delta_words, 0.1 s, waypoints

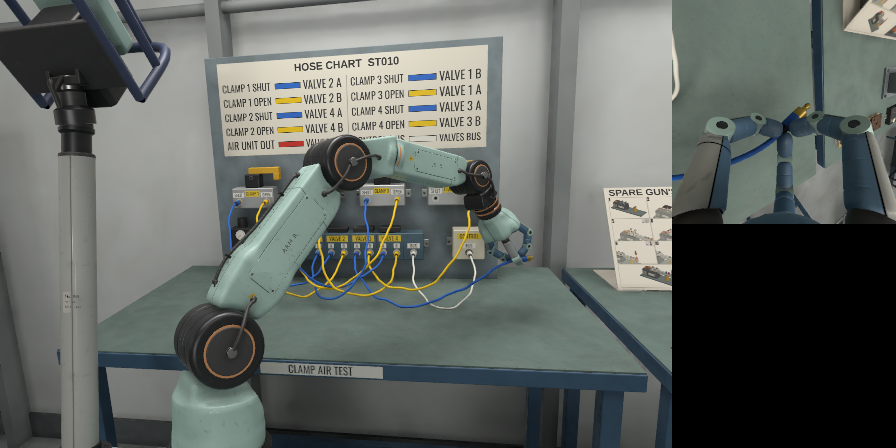R 428 325 1091, 53 83 16, 66 -29 -69, 8, tips 0 -11 132, 13 8 130, -8 6 132. Base. Camera 463, -1 19 98, 100 4 0

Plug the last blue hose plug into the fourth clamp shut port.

R left 23 up 76 away 19 ccw 17 tipright 3 close 8t500504498i499499500m504496497 B500500500
